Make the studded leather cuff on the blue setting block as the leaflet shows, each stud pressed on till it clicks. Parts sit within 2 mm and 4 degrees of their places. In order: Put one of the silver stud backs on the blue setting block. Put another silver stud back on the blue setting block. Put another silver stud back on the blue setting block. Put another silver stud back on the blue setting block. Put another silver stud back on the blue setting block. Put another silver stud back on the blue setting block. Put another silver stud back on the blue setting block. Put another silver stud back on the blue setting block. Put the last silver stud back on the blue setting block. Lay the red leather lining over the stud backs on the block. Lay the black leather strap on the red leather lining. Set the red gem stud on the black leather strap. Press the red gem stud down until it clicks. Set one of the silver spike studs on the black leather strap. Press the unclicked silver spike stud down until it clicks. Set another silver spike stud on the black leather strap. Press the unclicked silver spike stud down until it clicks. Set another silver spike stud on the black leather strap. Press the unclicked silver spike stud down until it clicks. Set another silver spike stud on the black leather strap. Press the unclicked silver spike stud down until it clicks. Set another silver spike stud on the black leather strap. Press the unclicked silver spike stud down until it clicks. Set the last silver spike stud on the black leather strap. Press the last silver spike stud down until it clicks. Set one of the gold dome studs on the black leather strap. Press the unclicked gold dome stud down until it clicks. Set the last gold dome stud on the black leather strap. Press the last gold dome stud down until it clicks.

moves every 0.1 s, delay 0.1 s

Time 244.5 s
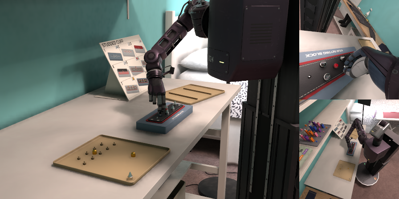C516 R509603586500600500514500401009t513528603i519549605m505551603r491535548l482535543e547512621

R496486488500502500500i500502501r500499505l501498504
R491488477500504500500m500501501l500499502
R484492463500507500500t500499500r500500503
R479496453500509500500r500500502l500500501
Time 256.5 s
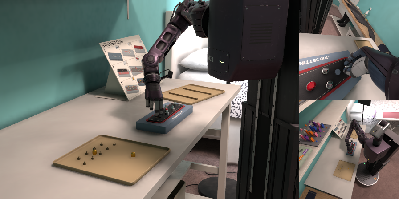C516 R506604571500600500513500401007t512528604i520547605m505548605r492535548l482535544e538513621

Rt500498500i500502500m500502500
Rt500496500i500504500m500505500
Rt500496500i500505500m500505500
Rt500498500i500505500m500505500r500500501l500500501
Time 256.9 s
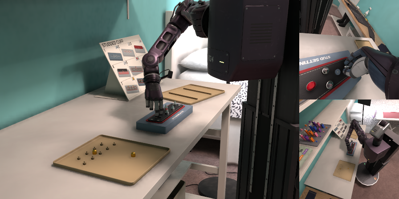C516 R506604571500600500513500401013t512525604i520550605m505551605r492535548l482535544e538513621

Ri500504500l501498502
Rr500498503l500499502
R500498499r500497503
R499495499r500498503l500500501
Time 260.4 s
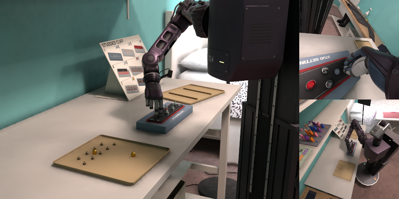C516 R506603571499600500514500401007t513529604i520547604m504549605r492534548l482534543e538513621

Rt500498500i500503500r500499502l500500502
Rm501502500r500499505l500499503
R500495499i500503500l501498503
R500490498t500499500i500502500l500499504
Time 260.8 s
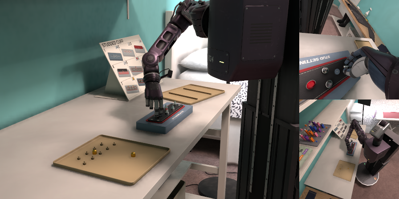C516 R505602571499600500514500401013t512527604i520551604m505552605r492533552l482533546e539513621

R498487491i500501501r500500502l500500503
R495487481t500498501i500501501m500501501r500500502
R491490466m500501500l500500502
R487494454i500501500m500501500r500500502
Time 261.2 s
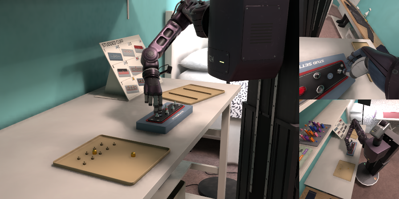C516 R504597564499600500514500401016t512525605i520553605m505553605r492533554l482533549e536512621

R486497447t500499500m500501500
R485499446i500501500m500501500
R486500445i500501500
R486500444t500499500i500501500m500501500
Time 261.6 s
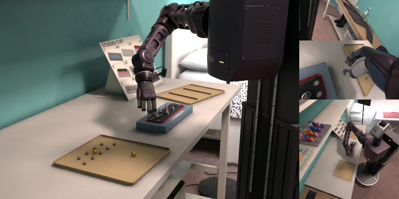C516 R498597545499600500514500401017t512524605i520554605m505554605r492533555l482533550e522517618

R486499445
R486499445i500501500m500501500e450517467
R486501446500500500500
R486504447i500501500m500501500
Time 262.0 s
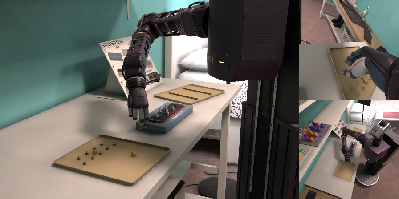C516 R492597523500600500515500401019t512524605i520555605m505555605r492533555l482533550e501526607

R489509455
R492514466
R496517480
R499516491
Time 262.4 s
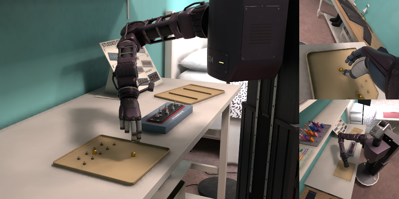C516 R487601506500600501515501401020t512524605i520556605m505556605r492533555l482533550e485533591

R500510497
hold
hold
hold
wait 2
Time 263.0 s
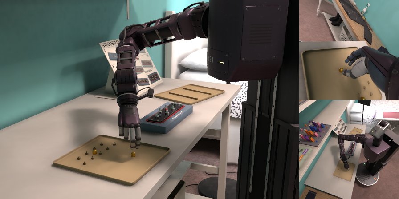C516 R487605505500600500515500401020t512524605i520556605m505556605r492533555l482533550e484536588

R501500500
hold
R502500500
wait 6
R498504499
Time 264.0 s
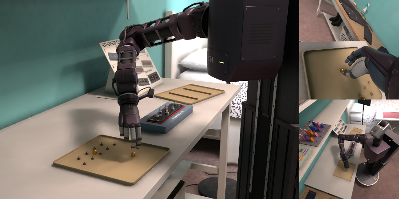C516 R487605505500600500515500401020t512524605i520556605m505556605r492533555l482533550e484536589

R497508499
R498512499
R499514499
R500514500
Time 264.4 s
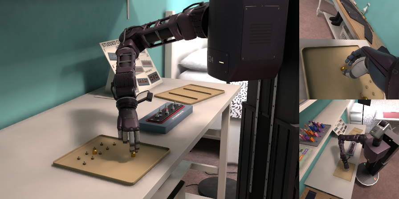C516 R486609505500600500515500401020t512524605i520556605m505556605r492533555l482533550e484537588

R500511500500500500500
R501507500
R501502499
hold
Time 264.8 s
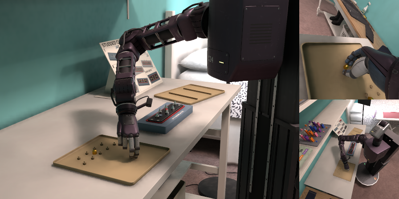C516 R486613505500600500515500401020t512523605i520556605m505556605r492533555l482533550e484540587

Rt501506500i500495500m500495500
hold
Rt500507500i500494500m500495500
Rt500502500i500498500m500499500
Rt500506498i499497499m500497499r500501499l501500499
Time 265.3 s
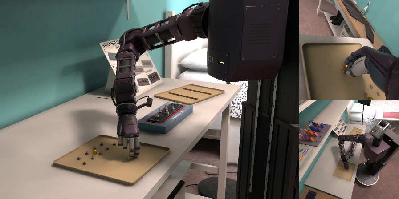C516 R486613505500600500515500401010t513528605i520551606m505551605r492533555l482533550e484540587

Rt501509497i499496499m500497499r500500498l501500498
Rr500500497
Ri499495499m500496499l501500498
Rm500496498r500500498l500500498
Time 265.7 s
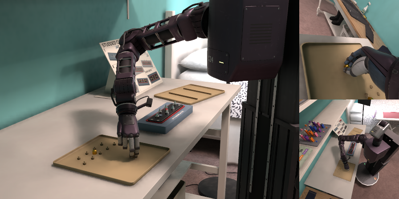C516 R486613505500600500515500401007t513530604i520550606m505550605r492534553l482533548e484540587

Rr500500498l500500498
Rr500500498l500500498
hold
R501496499r500501498l500501498
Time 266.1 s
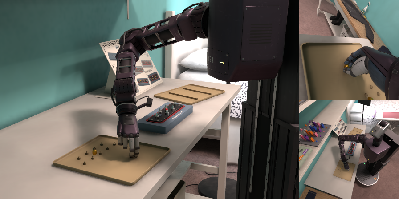C516 R486613505500600500515500401007t513530604i520550606m505550605r492533551l482533546e484540587

R501490499
R501479501
R502466505
R506462515m500497499r499501499l500501499
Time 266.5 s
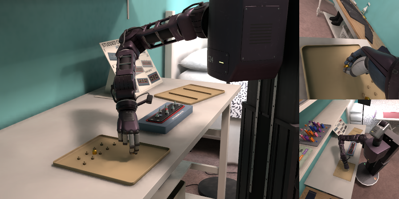C516 R486608505500600500515500401007t513530604i520550606m505550605r492534549l482534544e484538588

R511468528
R515480540
R518492548
R519500551
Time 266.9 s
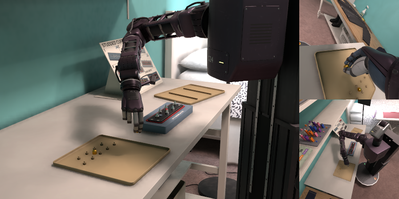C516 R490595518499600500514500401007t513530604i520550606m506550605r491535548l482535544e497527604

R520503552
R520503552
R519503552
R519502553
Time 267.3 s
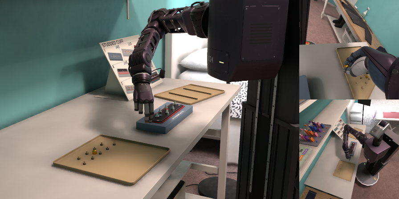C516 R498596538499600500514500401007t513530604i520550606m506550605r491535548l482535544e513521615

R519501553e554482514
R519500552
R519500552
R518499552
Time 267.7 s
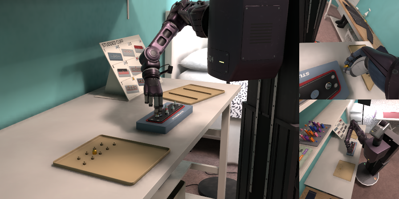C516 R506596560500600500514500401007t513530604i520550606m506550605r491535548l482535544e536513621

R518497552
R518497552
R518497553
R517500550
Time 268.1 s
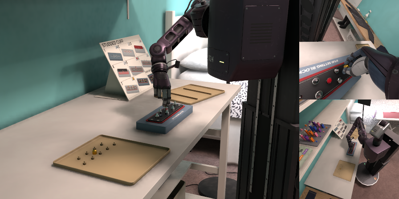C516 R514595582499600499514500401007t513530604i520550606m506550605r491535548l482535544e555508620

R516504547
R512508536501500499500
R507511522
R502509509
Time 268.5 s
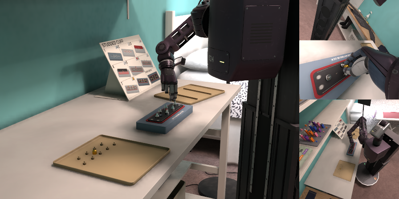C516 R521596601500600499514499401007t513530604i520550606m506550605r491535548l482535544e563508619

R500505502
hold
hold
hold
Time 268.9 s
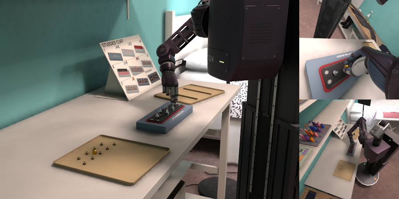C516 R522599604500600500514500401007t513530604i520550606m506550605r491535548l482535544e562509619

hold
hold
R498499498
hold
hold
R499500499
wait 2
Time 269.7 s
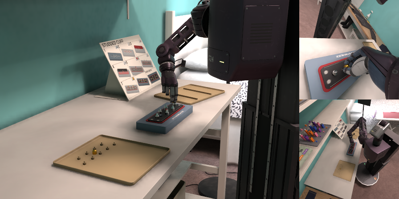C516 R522599604500600500514500401007t513530604i520550606m506550605r491535548l482535544e562509619

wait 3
R500504499
R500508499
R499509499
R499508499
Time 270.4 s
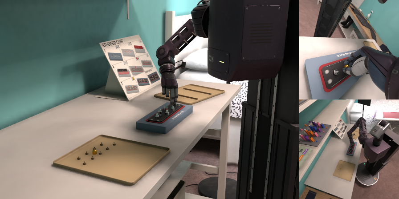C516 R522602604500600500514500401007t513530604i520550606m506550605r491535548l482535544e560511619

R500506499
R500505499
hold
R499501499
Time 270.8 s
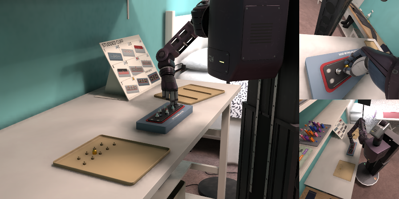C516 R522604604500600500514500401007t513530604i520550606m506550605r491535548l482535544e560512620

hold
hold
hold
Rt500503499i500498499m500498499
Rt499500500i500499500m500499500
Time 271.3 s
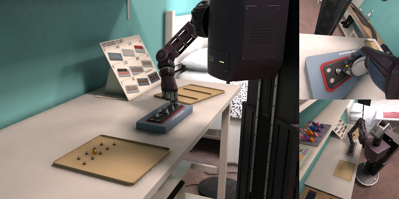C516 R522604604500600500514500401007t513530604i520550606m506550605r491535548l482535544e559512620

Rt500498500i500502500m500502500
Rt500496500i500505500m500505500
Rt500496500i500505500m500505500
Rm500504500
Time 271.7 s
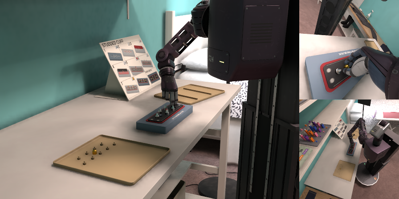C516 R522604604500600500514500401012t512527605i520552606m506552605r491535548l482535544e559512620

Rm500504500
hold
Rm500504501
Rm500505502
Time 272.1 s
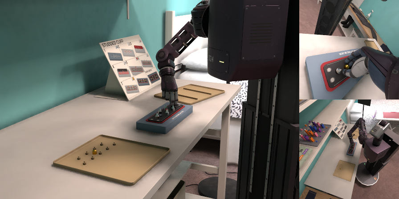C516 R522604604500600500514500401017t512524605i520555606m505553604r491535548l482535544e559512620

R500498498
R500495497m500505501
R500493496m501505501
R500492496
R500493497
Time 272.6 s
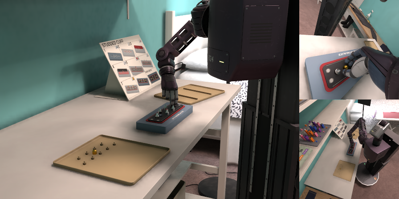C516 R522602604500600500514500401018t512524605i520555606m505556605r491535548l482535544e560511620

R499496498500500501500
R499499499m499497500r500499503l500500502
Rt500499500r500499504l500500503
Rt500506500i500493500m499494500r500499507l501498506
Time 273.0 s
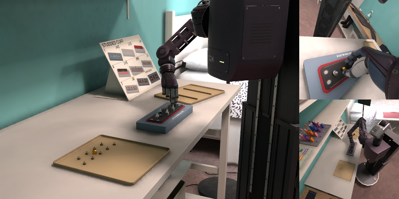C516 R522601603499600500514500401020t512524605i520555606m506559606r491535549l482535544e561510619

Rm500494500
Ri500492500m500494500
Rt500505499i500492499m500494499l500500501
Rt500505499i500493499m500494499
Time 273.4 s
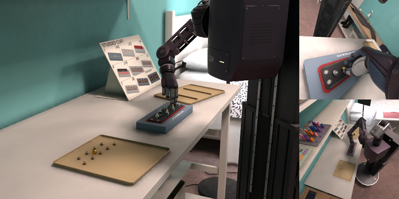C516 R522601603499600500514500401007t512530605i520548606m505550606r491534556l482533550e561510619

Rt500505500m500494500
R500502499m500495500
R500504499t500503500m500496500
R499506499t501504499i499497500m500498499
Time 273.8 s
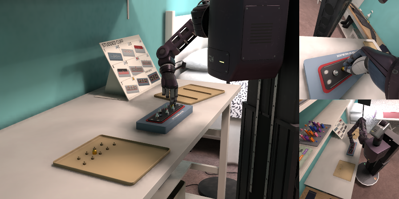C516 R522601603499600500514500401000t512534605i520542605m505544606r491534556l482533550e561510619

R499507499t501508497i498495498m500497498r500500498l500500498
R500508499
Rr500500497
Rl501500498
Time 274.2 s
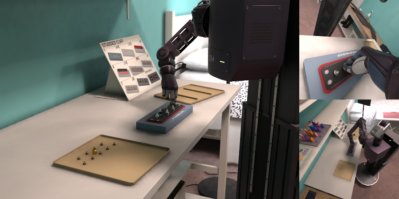C516 R522602603499600500514500401000t512534604i519539604m505543605r491534554l482533548e561511619

R499507500
Rr500501498l500501498
R499506500
R499501499
R499494499
R497489495r500500499
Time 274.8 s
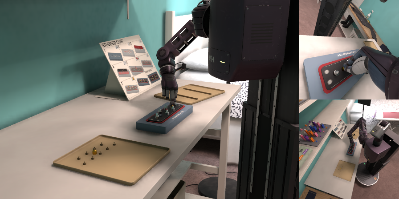C516 R522602603499600500514500401000t512534604i519539604m506544605r491535551l482534546e561511619

R494486489500501500500
R486489476500503500500t502505498i500501500m500499499r500500501l501500501
R477493465500504500500t502500500i501507502m500503501r500499502l500500501
R471497458500504499500t501497500i501505500m500505501r500498503l500500502
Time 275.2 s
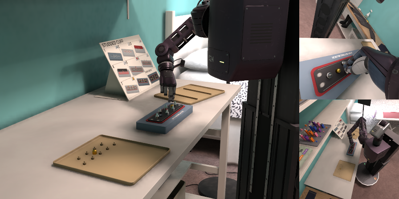C516 R519597599499600500512500401000t511535604i519539604m506543604r491534551l482534546e561509619

R468499454500505500500t501496500i501509501m500505501r500499503
R468500453499505500500t501496500i501509501
R468499452499505500500t500496500i500506500m500503500l500500501
R468499452500505500500r500501501
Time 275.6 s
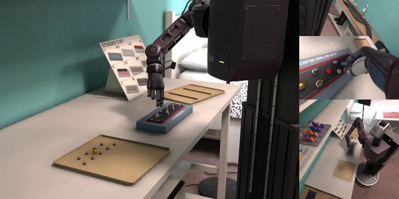C516 R506597581500600500506500400004t512531604i520548606m506548605r492533554l482534548e548510621

R468499451500505501500t500498500i500501499m500502500l500500501
R468500452500505501500
R468500452500505501500t500498500i500502500m500502500
R468499452499505500500
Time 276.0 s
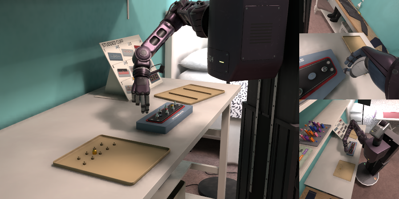C516 R492597561500600500499500400009t512528604i520550605m506550605r492534555l482534549e530514620

R468499452499505500500t500497500i500502500m500502500
R468499453500506500500t500498500
R469499453500506501500t500498500i500503500m500502500
R469499453500505501500e456511472
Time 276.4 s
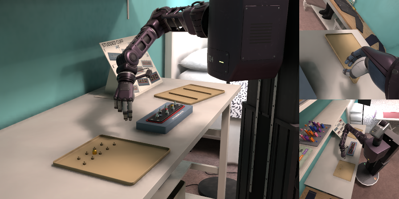C516 R479597542500600500491500400014t512526604i520552605m506552605r492534555l482534549e511522613

R469500453500505501500t500498500i500502500m500503500e458510469
R469501454500505500500e461511466
R471505455500505500500i500501500e465511465
R475510462500505501500
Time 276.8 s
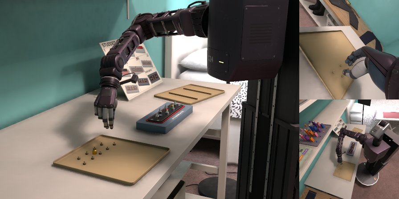C516 R465597523500600500484500401018t512524604i520555605m506555605r492534555l482534549e493527601

R482515473
R491517485500502501500
R497516494
R500509498
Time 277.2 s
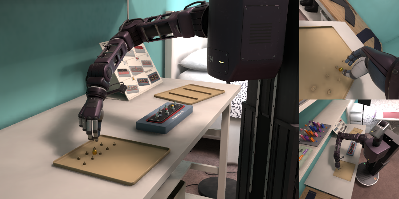C516 R457603510500600500480500402019t512524604i520555605m506556605r492534555l482534549e483532589

R500504500
R501500500500500500500
hold
hold
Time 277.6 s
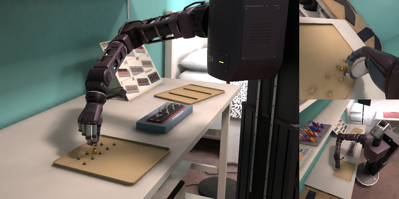C516 R457605510500600500479500402019t512524604i520555605m506556605r492534555l482534549e483533588

hold
hold
hold
hold
hold
R502500500
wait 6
R499503498
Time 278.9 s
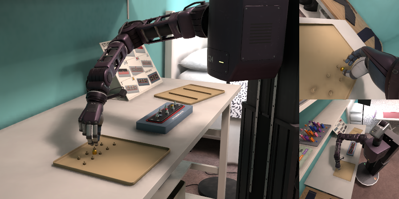C516 R457605510500600500479500402019t512524604i520555605m506556605r492534555l482534549e483533589

R497508497
R498512497
R499514498
R501513499
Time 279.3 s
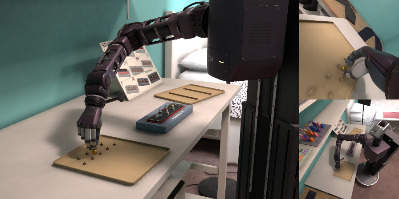C516 R456608510500600500479500402019t512524604i520555605m506556605r492534555l482534549e483534587

R501511499
R501506499
R501502499
hold
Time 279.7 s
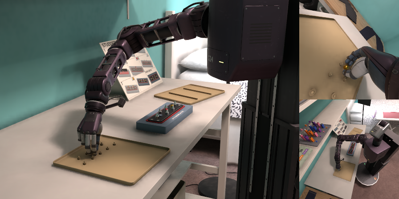C516 R456612510500600500479500402019t512524604i520555605m506556605r492534555l482534549e482536586

Rt501504500i500496500m500495500l501499501
hold
Rt500504500i500496500m500494500
Rt500503500i500496500m500495499
Rt500503500i500496500
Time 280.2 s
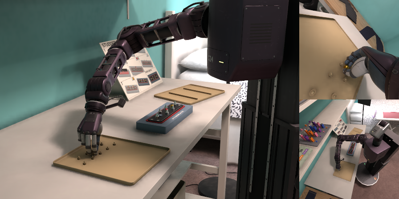C516 R456612510500600500479500402012t513527604i520552605m506551606r492534555l482533550e482536586

Rt500501500i499500500m499498499
Rt500504499i500500499m499498499r500500499l500500499
Rr500500498l500500498
Rt500505499i500498500m500497500
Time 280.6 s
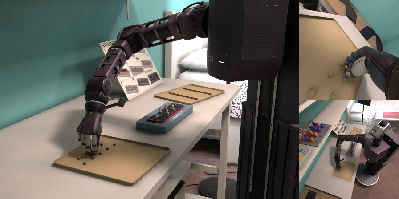C516 R456612510500600500479500402009t513528605i519550605m505549605r492534555l482533550e482536586

Rm500496499r500500498l500500498
Rr500500498l500500498
hold
R501500500t500505498r500501498l500501499
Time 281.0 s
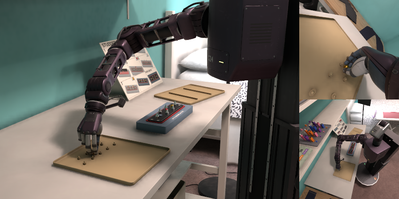C516 R456612510500600500479500402008t513528605i520549605m505549606r492534552l482533547e482536586

Rl500501499
R501497500
R501491499
R502480500
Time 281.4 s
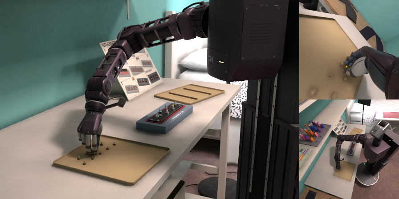C516 R456612510500600500479500402008t513529604i520549605m505549606r492535551l482534546e483536586

R504468502500499500500
R508463510500497500500
R516465520500494500500t499505499i500498499
R524474530501491499500r500500499
